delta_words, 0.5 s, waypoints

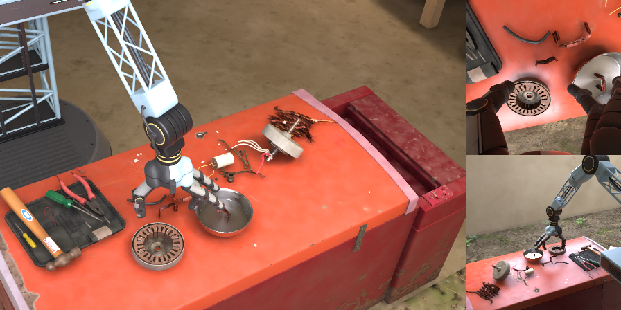R -74 1245 1121, 1 100 2, 97 -1 23, 105, tips 0 -69 176, 30 125 157, 0 59 178, -30 124 157. Camera 1324, 5 69 73, 100 -7 0

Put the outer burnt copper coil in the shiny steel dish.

R right 23 down 9 away 76 ccw 14 tipright 1 close 24t500514500i500497503m500479499r500498502
